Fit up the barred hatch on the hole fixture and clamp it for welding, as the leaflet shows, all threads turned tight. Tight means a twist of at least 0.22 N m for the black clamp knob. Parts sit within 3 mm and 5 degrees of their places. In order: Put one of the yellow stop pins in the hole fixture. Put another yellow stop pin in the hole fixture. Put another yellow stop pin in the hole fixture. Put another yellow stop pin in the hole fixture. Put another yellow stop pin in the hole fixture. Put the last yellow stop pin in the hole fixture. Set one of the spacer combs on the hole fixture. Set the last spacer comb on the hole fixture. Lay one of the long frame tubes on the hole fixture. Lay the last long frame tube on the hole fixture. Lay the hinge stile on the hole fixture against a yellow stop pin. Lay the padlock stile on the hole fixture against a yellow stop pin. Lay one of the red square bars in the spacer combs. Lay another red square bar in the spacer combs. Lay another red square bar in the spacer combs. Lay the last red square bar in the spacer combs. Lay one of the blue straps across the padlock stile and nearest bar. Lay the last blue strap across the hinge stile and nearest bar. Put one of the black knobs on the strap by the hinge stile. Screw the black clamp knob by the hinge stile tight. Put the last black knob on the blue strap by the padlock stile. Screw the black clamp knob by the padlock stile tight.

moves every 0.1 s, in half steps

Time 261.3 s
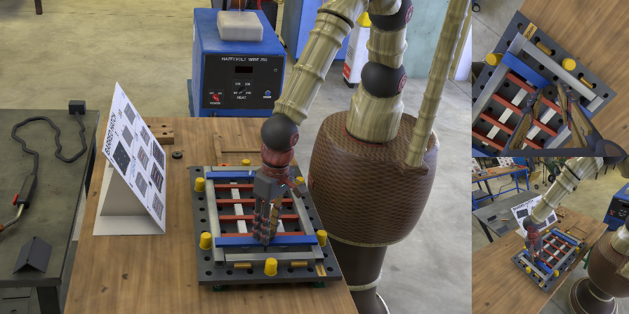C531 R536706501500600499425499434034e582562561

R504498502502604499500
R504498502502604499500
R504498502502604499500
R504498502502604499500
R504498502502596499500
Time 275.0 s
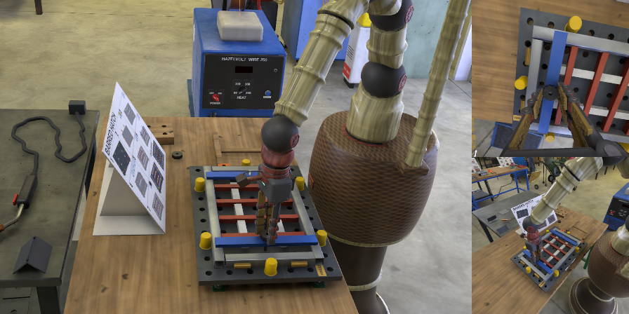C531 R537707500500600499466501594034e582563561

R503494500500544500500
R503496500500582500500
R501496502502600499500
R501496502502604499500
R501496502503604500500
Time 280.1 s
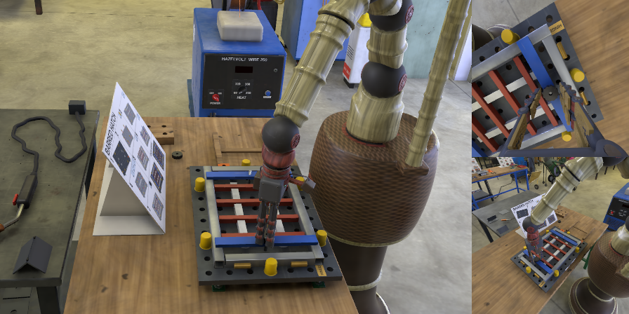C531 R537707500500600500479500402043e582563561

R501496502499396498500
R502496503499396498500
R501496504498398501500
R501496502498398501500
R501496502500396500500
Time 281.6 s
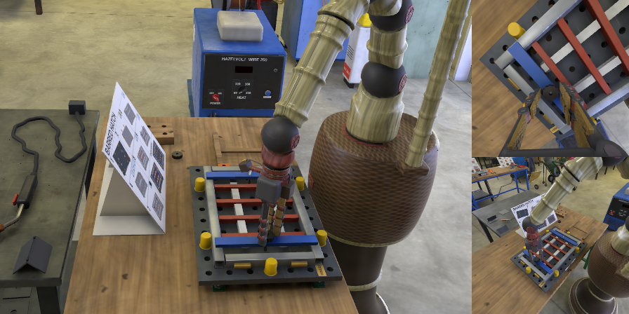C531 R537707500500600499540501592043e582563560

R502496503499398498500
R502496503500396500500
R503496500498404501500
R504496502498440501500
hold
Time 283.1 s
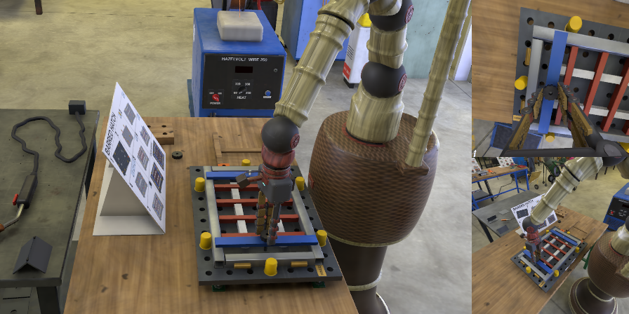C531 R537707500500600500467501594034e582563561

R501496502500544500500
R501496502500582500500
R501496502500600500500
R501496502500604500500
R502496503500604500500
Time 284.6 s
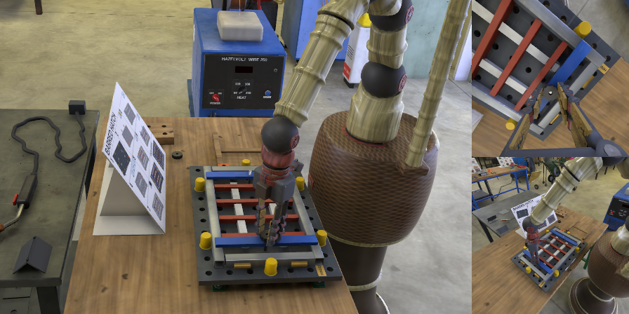C531 R536707500500600500566500424034e582563561

R504496502500604500500
R504496502500604500500
R504496502500604500500
R504496502500602500500
R504496502500602500500
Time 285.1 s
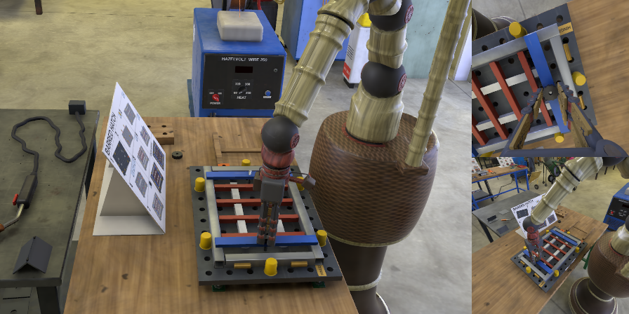C531 R536707500500600499474499403034e582563561

R504496502502604499500
R504496502502604499500
R504496502502604499500
R503498500502604499500
R503498500502602499500
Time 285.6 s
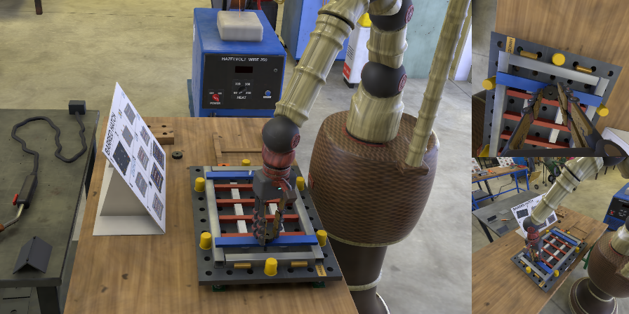C531 R537707500500600499405499468034e582563561

R503498500502602499500
R503498500502604499500
R503498500499598498500
R503498500499560498500
hold
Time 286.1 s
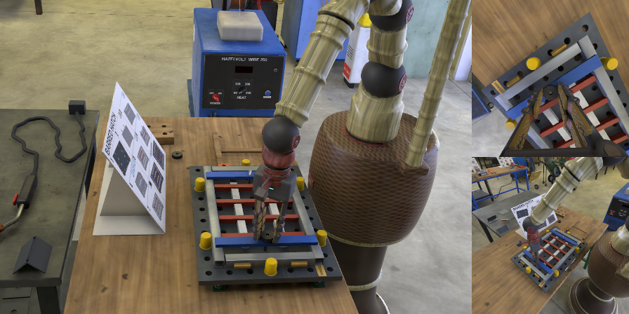C531 R537707500500600500409500541034e582563560

hold
R503496500499500498500
R503496500499500498510
hold
hold
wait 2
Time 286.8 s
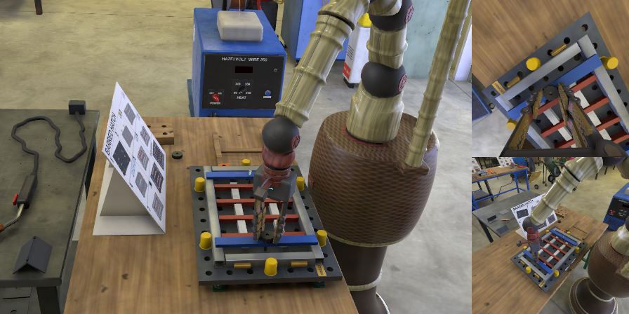C531 R537707500500600499409500542039e582563560

hold
R501496504500500500500
hold
R502496503500492500500
R501496502500456500500
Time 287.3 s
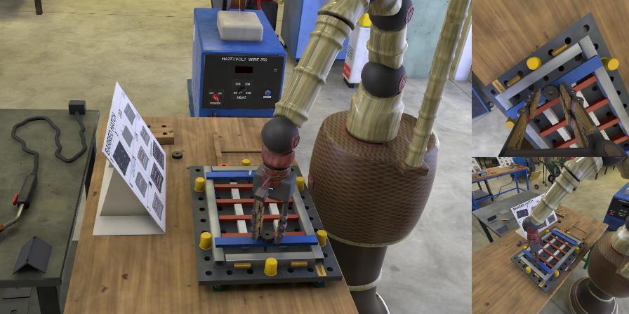C531 R537707500500600500407500536044e582563560

R501496502498418501500
R502496503497400500500
R502496503500398500500
R501496502500398500500
R501498502500396500500
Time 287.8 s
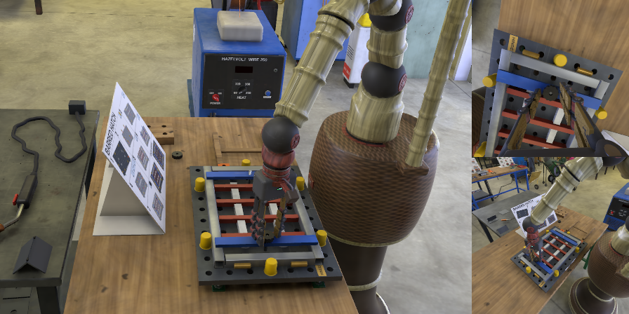C531 R537707500500600499416500446044e582563560

R502498503500396500500
R502496503499396498500
R502494503499398498500
R500496503498398501500
R501496502498396501500
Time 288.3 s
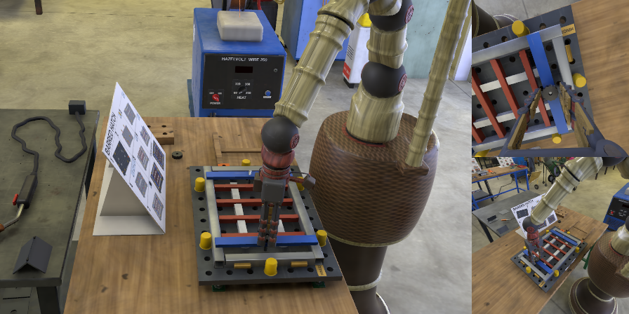C531 R537707500500600499498499400044e582563561

R502496503500396500500
R501496502500398500500
R501498502500398500500
R501498502500396500500
R502496503497396500500
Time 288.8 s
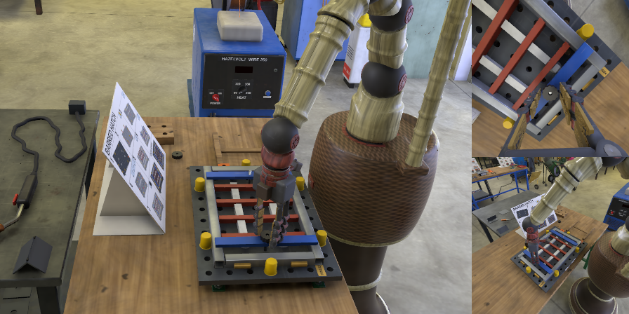C531 R537707500500600500582500443044e582563560

R502496503497398500500
R502496503500398500500
R501496502500396500500
R501496502498396501500
R501496502498396501500
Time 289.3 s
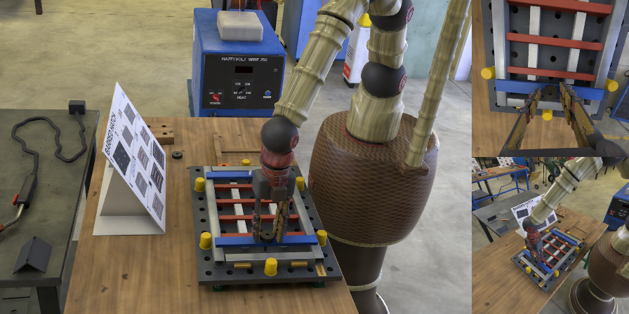C531 R537707500500600499593500536044e582563561

R502496503500396500500
R501496502500398500500
R503498500498398501500
R504498502498398501500
R502496503500396500500
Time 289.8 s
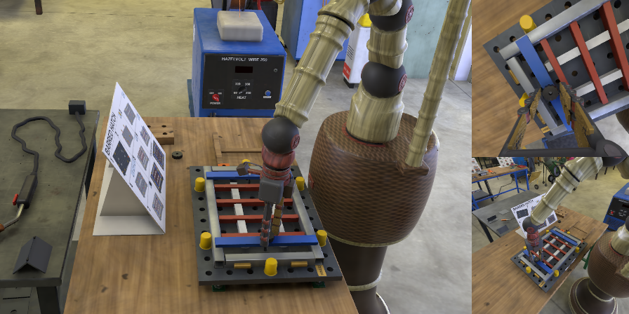C531 R537707500500600500522500598044e582563561

R501496502500396500500
R501496502499404498500
R502496503499440498500
R502496503
hold
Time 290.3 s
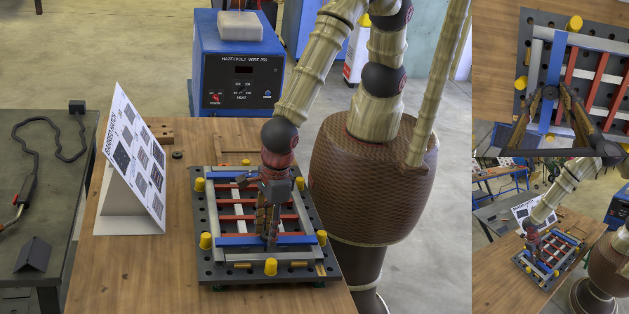C531 R537707500501600500466501594044e582563560

R502496503498500501460
R501496502498500501460
R501496502500502500460
hold
hold
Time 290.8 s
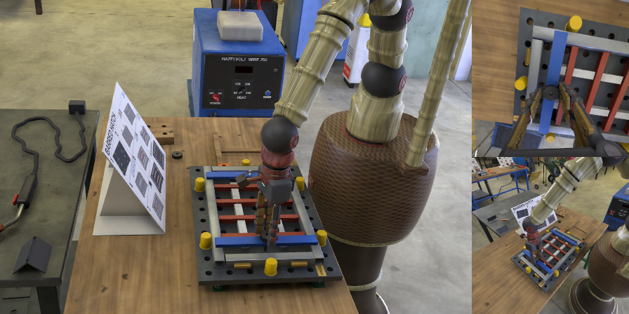C531 R537707500501600499467501594039e582563561

R502496503500498500460
R502496503500500500464
hold
hold
hold
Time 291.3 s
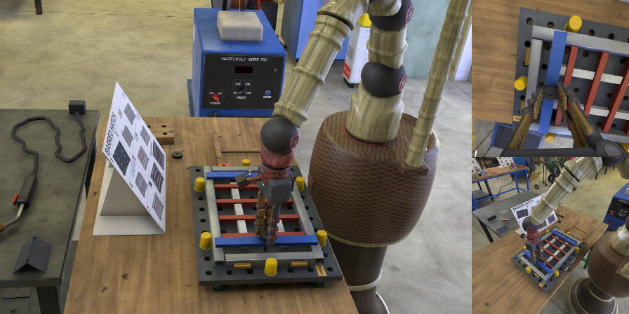C531 R536707500501600499467501594034e582563561

R504496502500506500500
R504496502501542502500
R503496500501580502500
R503496500503598500500
R503496500503602500500
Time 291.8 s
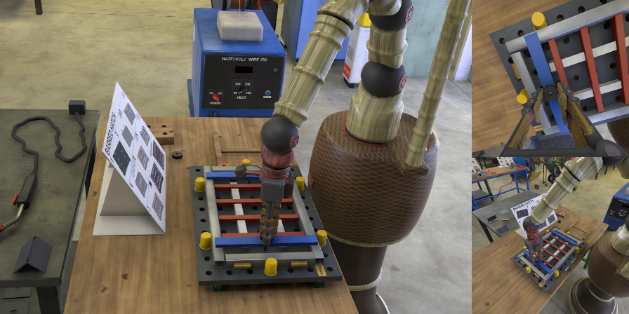C531 R536707500500600499525501597034e582563561

R503496500503604500500
R503496500502604499500
R503496500502602499500
R501496502502602499500
R501496502502602499500
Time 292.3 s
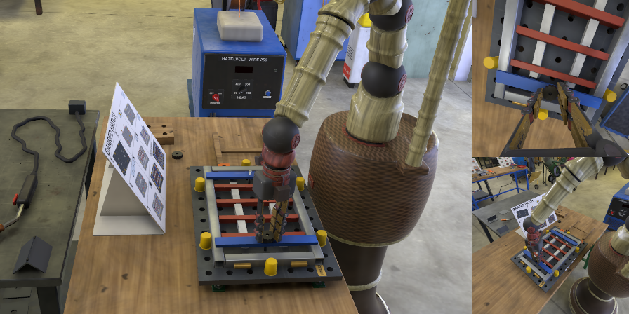C531 R537707500499600499594501534034e582563561

R501496502502602499500
R501496502500602497500
R502496503500602497500
R502496503500602497500
R502496503500602497500
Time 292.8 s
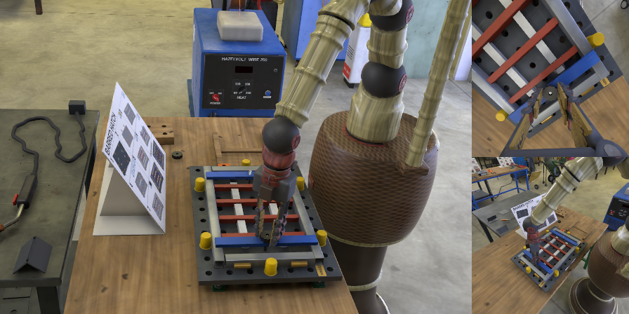C531 R537707500500600500582500443034e582563561

R502496503499602498500
R502496503499602498500
R502496503499600498500
R502496503499600498500
R502496503500602500500
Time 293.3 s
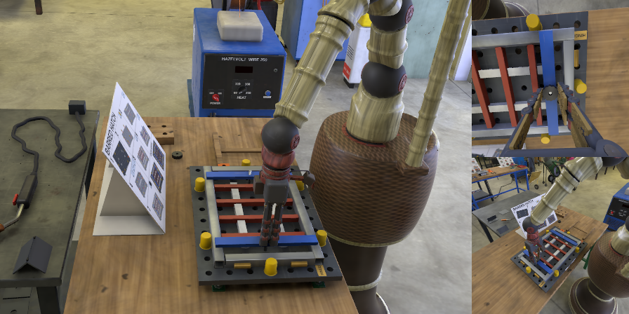C531 R537707500500600500500500400034e582563561

R502496503500602500500
R504496502500602500500
R504496502500598500500
R504496502500584500500
R504496502500570500500
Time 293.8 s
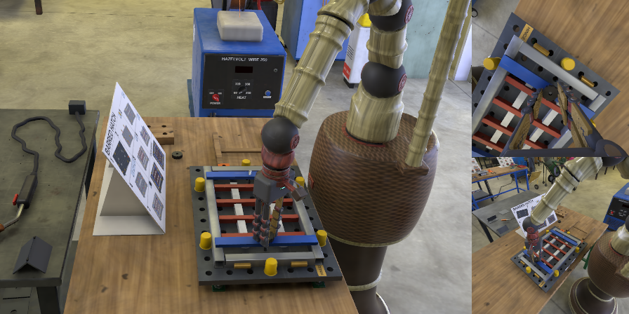C531 R537707500500600499424500435034e582563561

R504496502500562500500
R504496502500562500500
R504496502500562500500
R504496502500564500500
R504496502500564500500
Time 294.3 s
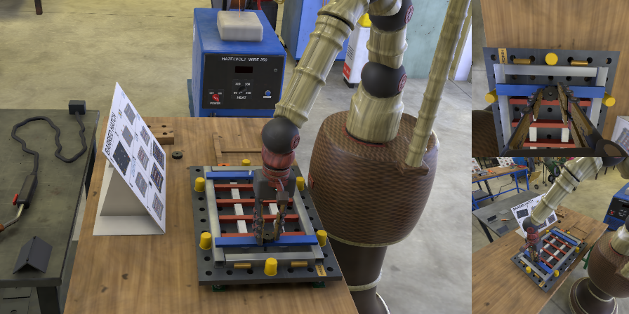C531 R537707500500600499401500486034e582563561

R502496503500564500500
R503496505500566500500
R503496505500560500500
R504496502502536499500
R502496503502514499500
